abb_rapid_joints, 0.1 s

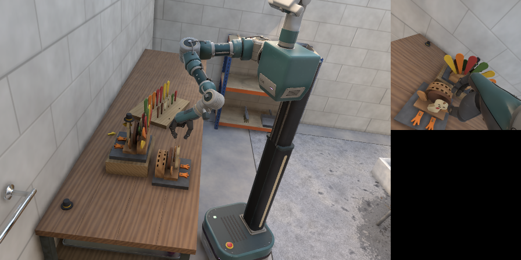R joints 85 16 -107 108 46 -96 124, 497 30 223, 4 -2 -100, 90 -43 4, 28, tips 15 25 125, 24 68 126, 6 69 125, -10 40 66, -22 39 60. Torso joints 861. Base. Camera 907 1035 960, -36 -76 -54, -93 35 13
MoveAbsJ [85.0,16.0,-107.3,108.3,45.6,-95.6,123.6], vmax, fine, tool0;
g_MoveTo 28.2;
Set_thumb [14.8,25.3,124.7];
Set_index [24.1,68.4,125.6];
Set_middle [6.2,68.6,125.0];
Set_ring [-9.7,40.0,65.8];
Set_little [-21.5,39.1,59.9];
Set_torso [861.2];
Set_base [0.0,0.0,0.0];

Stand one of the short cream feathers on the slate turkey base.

MoveAbsJ [84.9,15.8,-107.3,108.1,45.6,-95.5,123.6], vmax, fine, tool0;
Set_thumb [14.6,25.4,124.7];
Set_index [24.5,68.9,124.9];
Set_middle [6.2,68.7,125.0];
Set_ring [-9.7,40.1,65.7];
Set_little [-21.4,39.1,59.9];
Set_base [1.6,2.5,0.0];
